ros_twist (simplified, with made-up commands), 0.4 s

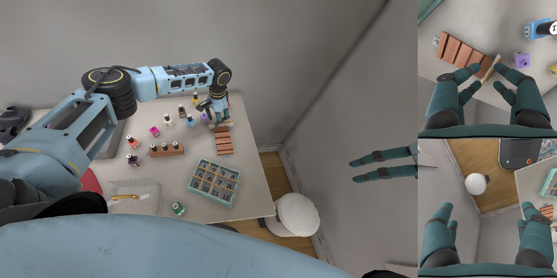R 321 -365 296, 0 0 -100, 0 100 0, 112, tips 19 -66 131, 19 66 131, -19 66 131, -19 -66 131. L 556 68 100, -1 0 -100, 65 76 -1, 21, tips 19 18 131, 19 -19 131, -19 -19 131, -19 19 131. Base. Camera 120 -13 645, 51 14 -85, 23 -97 -2

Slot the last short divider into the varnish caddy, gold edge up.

right_twist: {linear: {x: 0.000, y: 0.000, z: 0.000}, angular: {x: 0.00, y: 0.00, z: 0.00}}
right_gripper: {position: 0.112}
right_thumb: {thumb_x: 0.000, thumb_y: 0.000, thumb_z: 0.000}
right_index: {index_x: 0.000, index_y: 0.000, index_z: 0.000}
right_middle: {middle_x: 0.000, middle_y: 0.000, middle_z: 0.000}
right_ring: {ring_x: 0.000, ring_y: 0.000, ring_z: 0.000}
left_twist: {linear: {x: 0.026, y: 0.002, z: -0.057}, angular: {x: 0.01, y: 0.00, z: -0.80}}
left_gripper: {position: 0.021}
left_thumb: {thumb_x: 0.000, thumb_y: 0.000, thumb_z: 0.000}
left_index: {index_x: 0.000, index_y: 0.000, index_z: 0.000}
left_middle: {middle_x: 0.000, middle_y: 0.000, middle_z: 0.000}
left_ring: {ring_x: 0.000, ring_y: 0.000, ring_z: 0.000}
cmd_vel: {linear: {x: 0.000, y: 0.000}, angular: {z: 0.000}}
